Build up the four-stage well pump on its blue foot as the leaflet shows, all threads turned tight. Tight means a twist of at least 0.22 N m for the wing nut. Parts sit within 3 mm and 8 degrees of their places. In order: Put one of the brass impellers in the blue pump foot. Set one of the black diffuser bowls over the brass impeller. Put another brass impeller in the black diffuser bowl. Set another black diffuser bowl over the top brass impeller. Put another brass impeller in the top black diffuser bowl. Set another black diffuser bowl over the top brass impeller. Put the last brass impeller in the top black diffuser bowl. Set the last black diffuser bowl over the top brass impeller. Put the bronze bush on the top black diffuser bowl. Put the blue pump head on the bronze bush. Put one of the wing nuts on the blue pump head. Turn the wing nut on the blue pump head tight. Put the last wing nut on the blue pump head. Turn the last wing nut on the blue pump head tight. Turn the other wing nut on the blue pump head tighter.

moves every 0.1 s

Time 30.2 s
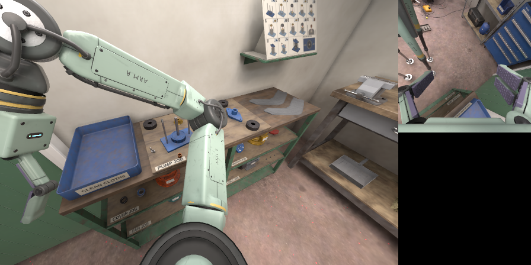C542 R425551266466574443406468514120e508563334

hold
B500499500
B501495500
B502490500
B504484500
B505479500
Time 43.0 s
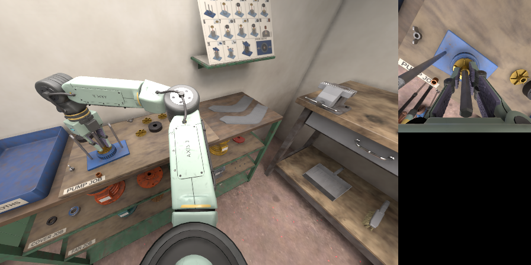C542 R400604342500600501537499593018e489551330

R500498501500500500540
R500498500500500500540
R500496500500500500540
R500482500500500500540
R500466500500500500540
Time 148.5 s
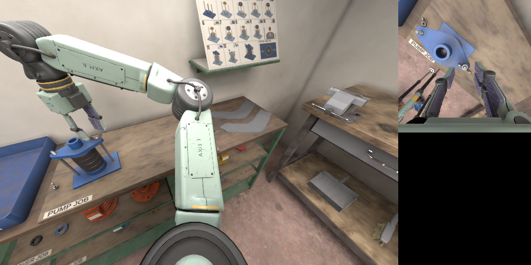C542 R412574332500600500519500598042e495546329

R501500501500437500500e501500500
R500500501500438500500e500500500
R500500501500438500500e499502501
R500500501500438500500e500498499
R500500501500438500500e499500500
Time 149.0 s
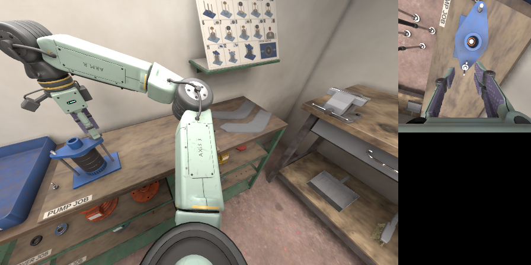C542 R412574332500600500420500560042e496546329

R500500501500439500500e500497499
R499500500500439500500
R499500500501437500500e500498499
R499502500500438500500
R500504500500439499500e500500500
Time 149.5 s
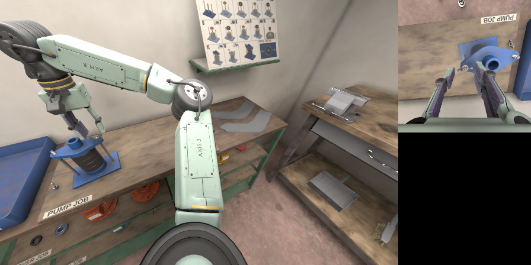C542 R411574332500600500410500456042e495547329

R499509500500439500500e501502501
R499511500500441500500e500509504
R500511500500451500500
R499509500500465500500
R500505500500481500500
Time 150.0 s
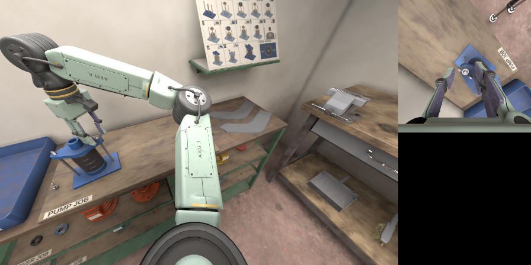C542 R411580332500600500474500403042e495552331

R500502500
hold
hold
R500500500500502500460
R500500500500506500460
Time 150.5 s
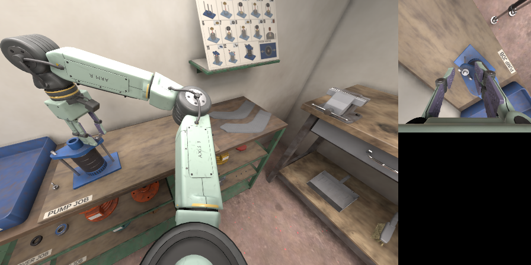C542 R411580332500600500474500403042e495552331

R500500500500513500460
R500500500500522500500
R500500500500538500500
R501499501500553500500
R501499500500560500460
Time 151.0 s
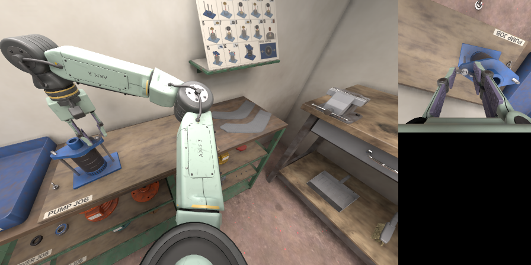C542 R411580332500600500422500437036e496549330

R502500501500561500500
R502500501500562500500
R502500501501561500500
R502500500501561500500
R502500500500561500500e503491495
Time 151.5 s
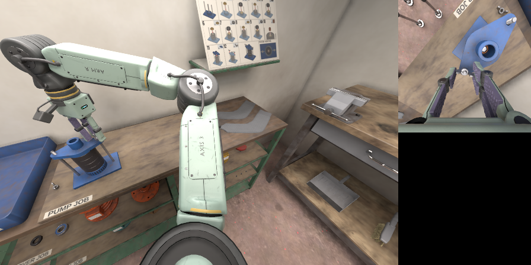C542 R411580332500600500408500540035e499540326

R502500500500563500500e501501500
R502500500500563500500e501501500
R502500499500563500500e500501501
R502500499500562500500e501498499
R502500499500562499500e499502501
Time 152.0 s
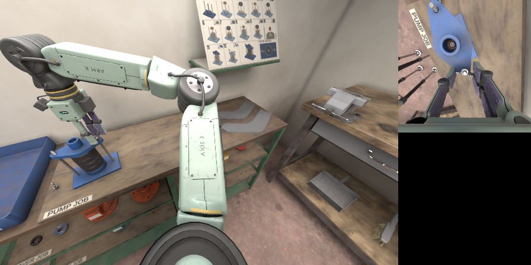C542 R411580332499600500496500600035e499539326

R502500499500562499500e500498499
R501500499500561500500e499501501
R501500499500561500500e500497499
R500500499500562500500e499501500
R500500500500562500500e499501500
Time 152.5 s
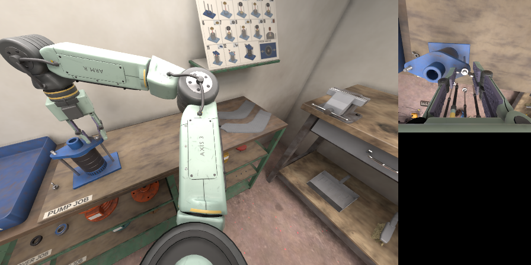C542 R411580332500600501587500549035e499539326

R500500500500561500500e499503501
R500500500500561500500e500499500
R500500500500562501500e500500500
R500500501500561501500e501502501
R500500501500562501500e500502501
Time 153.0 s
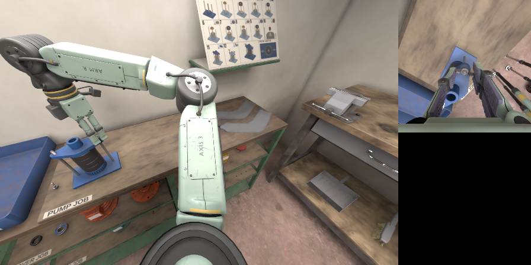C542 R411580332500600500583500444035e498540326

R500500501500559500500
R501500501500549500500
R501500501500535500500
R501500501500519500500
R501500501500507500500
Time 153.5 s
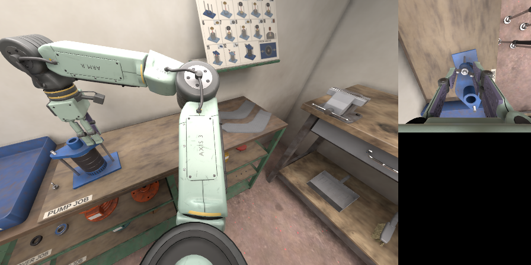C542 R411580332500600500533500406035e499535324

hold
hold
R501499500500499500511
hold
R501498500
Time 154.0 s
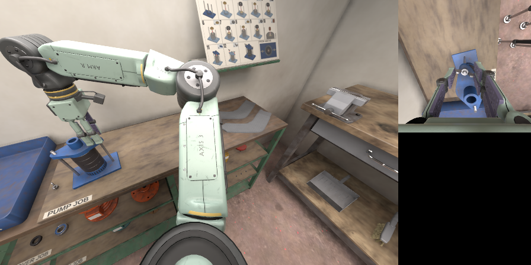C542 R411580332500600500532500405043e499535324

R500496500
R500489500
R500482500
R500478500
R499479500
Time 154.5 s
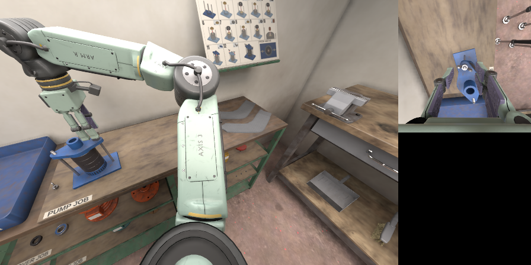C542 R411572332500600500533500405046e498533322

R499487500e497498499
hold
hold
R501501500
R499499499501499500480
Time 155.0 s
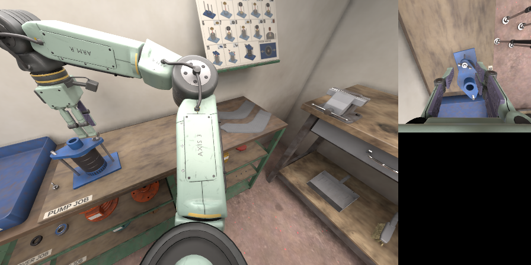C542 R411570332500600500533500406046e497532322

R493494495501494500500
R484490489500486500500
R472492480500475500500
R461497473500466500500
R455500468500461500500
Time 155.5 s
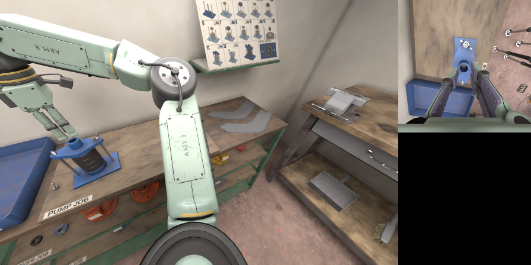C542 R398567323500600500567500426026e486533321

R454502468500460500500
R455508468500456500500
R457515469500452500500
R463526474500450500500
R470536479500449501500
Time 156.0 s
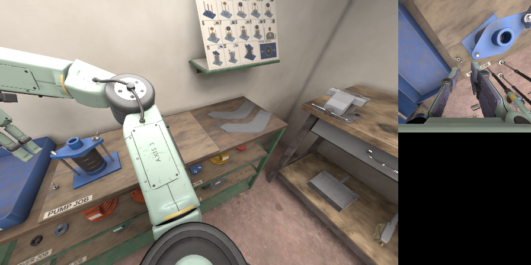C542 R376575308501600500600499501026e463540318

R480546487500452501500e482532507
R488551492500455501500
R494554496500458500500
R498554498500462500500
R500545500499469500500
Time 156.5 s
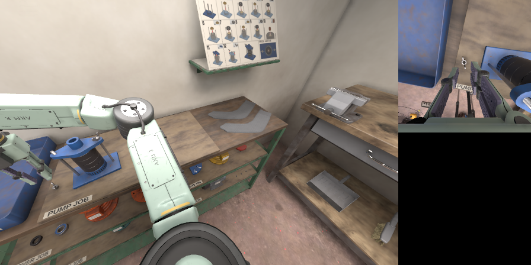C542 R371601304501600501573499569026e458556322

R501531500499478501500
R501516500500488501500
hold
R500500500
hold
hold
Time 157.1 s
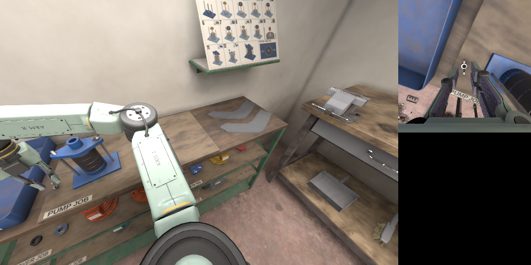C542 R372608305500600500561500579026e459561324

R499509501
R498518501
R498520500499501499500
R499514500
R500508500500500500500
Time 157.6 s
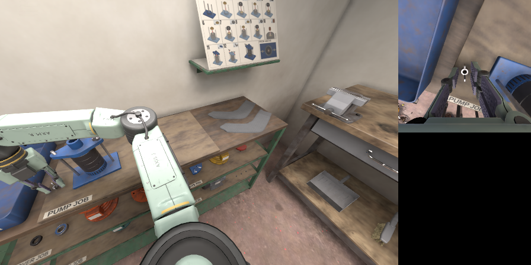C542 R371615305501600499562500579026e458564325

hold
hold
hold
R500499500500500500474
hold
hold
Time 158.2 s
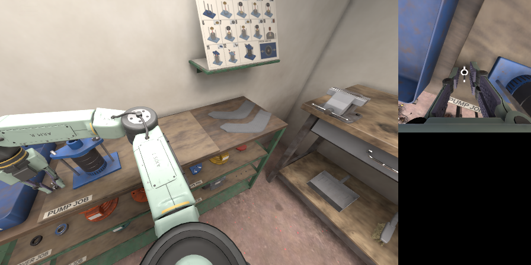C542 R371615305500600500562500579019e458565325

hold
hold
hold
hold
hold
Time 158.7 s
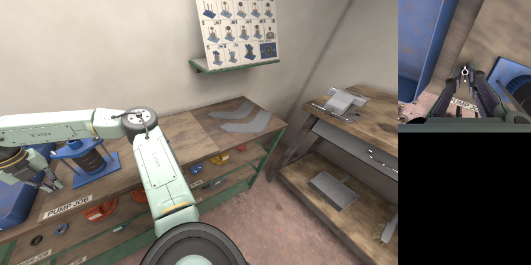C542 R371615305500600500562500579013e458565325

R500493500500496500500
R500480500500490500500
R500468500500478500500
R500461500500463500500
R500458500500452500500e496478492
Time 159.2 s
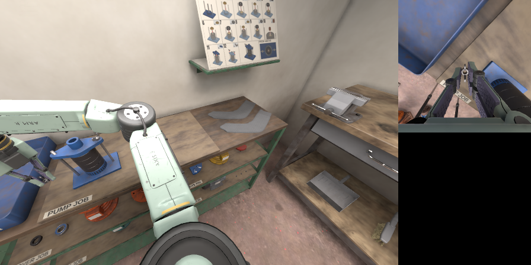C542 R371601305500600500526500596013e458560323

R500457500500449499500e496475490
R499456499500447500500
R500456499500446500500
R500457500500446500500
R500457500501447500500
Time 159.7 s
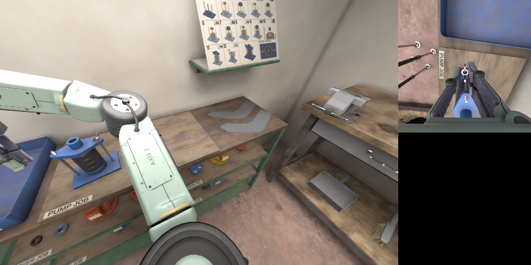C542 R371579305500600500437500578013e455550318

R502458502501447500500
R505460504500447500500
R510465507500447499500e502483492
R515469510500446499500e511478494
R520477514501447500500e520480500
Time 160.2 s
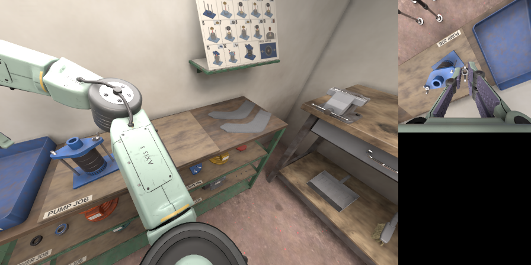C542 R376560308500600500400500494013e455541314

R525484518500446500500e526486506
R524497518500448500500e524498512
R520510514500447499500e520510516
R514523510500446499500e514520518
R508533506500448499500
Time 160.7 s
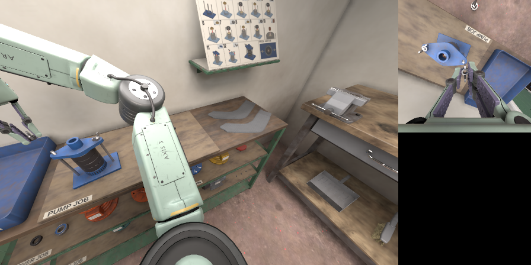C542 R386563315500600501447500415013e466541320

R504535503500454499500
R502530501500463500500e508514510
R500520500500476500500e509502504
R500509500500489500500
hold
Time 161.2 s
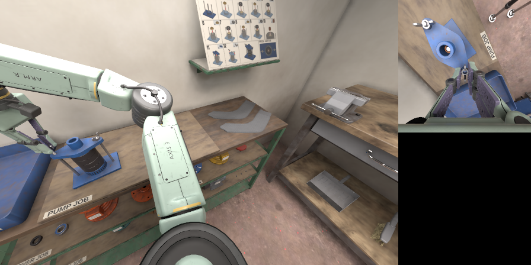C542 R387575316500600501491501400013e470547324

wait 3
R500500500
hold
hold
R499503501500499500500
R498505501
R498508501
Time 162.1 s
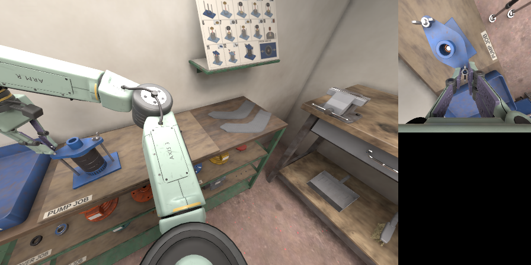C542 R386576316500600500492500400013e470548325

R499508500
R500508500
R500507500500501500500
R500505501500510500500
R501503501500521500500
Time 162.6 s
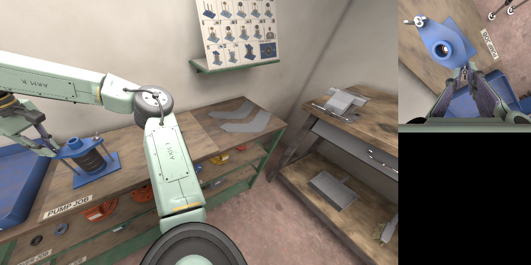C542 R386579316500600500483500401013e470549325

R501503501500539500500
R501503501500553500500
R501503501500561500500
R501503501499564500500
R502503501499564500500
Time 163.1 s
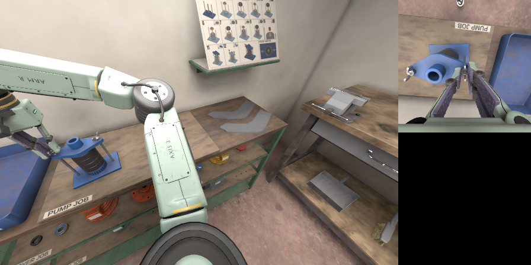C542 R386579316500600500409500458013e472545324

R502503501500563500500
R502503501500562499500
R502503501500564499500e503492497
R502503500500563500500
R502503500500563500500e502499500
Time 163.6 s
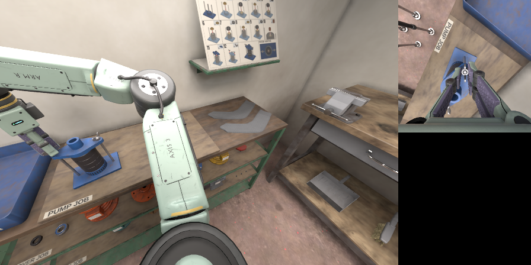C542 R386579316499600500422499562013e474539322

R502503500500563499500e500501500
R502503500500563499500e499504502
R502503500500563499500e500501501
R502503500499564500500e500503502
R502503500499562500500e500502501
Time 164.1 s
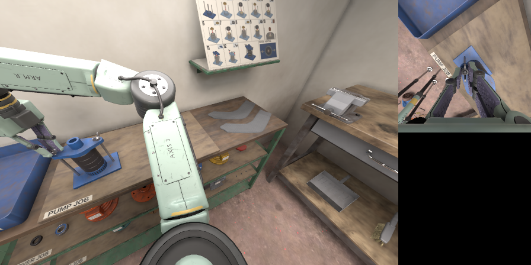C542 R386579316499600500520500598013e474539322

R502503500499562499500e500499499
R501503500500563499500e499500500
R501503500500564499500
R501503500499563499500e498501500
R501503500499562499500e499501500
